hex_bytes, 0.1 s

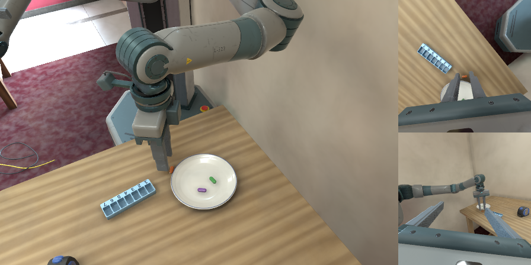R -446 335 591, 99 7 -11, -12 31 -94, 128. L -94 535 419, 0 100 0, 12 0 99, 29. Camera 575, -3 74 68, 100 4 0

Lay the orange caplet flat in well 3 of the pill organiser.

8008008008008008000007F37FC84B7FC7FF821C67
